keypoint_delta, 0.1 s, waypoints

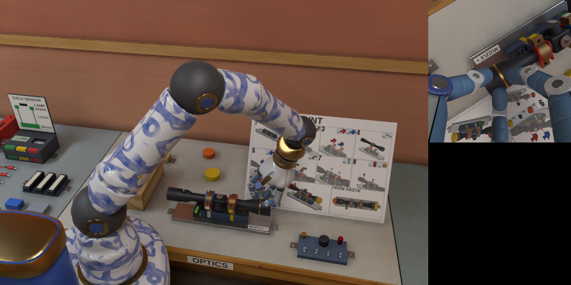R 112 768 832, -29 95 14, -31 -23 92, 18, tips 0 -17 146, 15 9 146, -14 8 146. Base. Camera 915, -2 57 82, 100 3 0

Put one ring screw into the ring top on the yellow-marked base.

R541498474526503491526511481t500503499i496498498m505497498 B500500500
